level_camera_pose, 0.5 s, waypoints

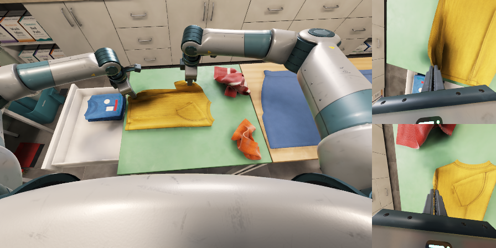R 19 552 511, -1 97 22, -2 22 -97, 4. L -274 602 472, -2 98 22, 42 21 -89, 3. Base. Head 0 63. Camera 1468, 0 89 45, 100 0 0
R505638378499597522498522403004 L431650368498598522542521411003 B500500500 E500500

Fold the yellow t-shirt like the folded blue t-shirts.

R506636364498593535500535406006 L432649363498594535531534411000
